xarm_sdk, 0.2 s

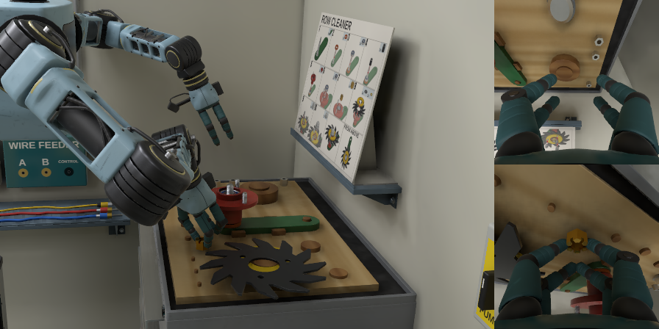R 380 -51 48, 34 19 -92, -48 88 0, 21, tips 19 -18 131, 19 20 131, -19 6 126, -19 -7 127. L 453 272 177, 43 -1 -90, 1 100 0, 53, tips 18 35 131, 19 -35 131, -19 -34 131, -19 34 131. Base. Camera 217 -1198 563, 19 93 -30, 98 -19 4
right.set_servo_cartesian([380.1, -51.1, 47.7, -180.0, 22.8, -151.4])
right.set_gripper_position(162)
right.move_thumb(18.5, -18.0, 130.8)
right.move_index(18.6, 19.5, 131.1)
right.move_middle(-18.6, 5.6, 126.5)
right.move_ring(-18.6, -6.7, 126.6)
left.set_servo_cartesian([452.5, 271.9, 176.8, -179.8, 25.3, 179.7])
left.set_gripper_position(404)
left.move_thumb(18.1, 34.8, 130.9)
left.move_index(18.6, -34.5, 130.9)
left.move_middle(-18.6, -33.6, 130.8)
left.move_ring(-18.6, 34.0, 130.9)
base.move(0.0, 0.0, 0.0)

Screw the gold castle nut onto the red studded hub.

right.set_servo_cartesian([371.6, -55.0, 75.1, -180.0, 22.7, -151.7])
right.set_gripper_position(52)
right.move_thumb(18.5, -4.8, 126.5)
right.move_index(18.6, -0.8, 123.8)
right.move_middle(-18.6, 0.0, 123.9)
right.move_ring(-18.6, -0.7, 123.9)
left.set_servo_cartesian([452.2, 271.7, 177.0, -179.8, 25.3, 179.7])
left.set_gripper_position(400)
left.move_thumb(18.1, 34.6, 130.9)
left.move_index(18.6, -34.7, 130.8)
left.move_middle(-18.6, -33.8, 130.7)
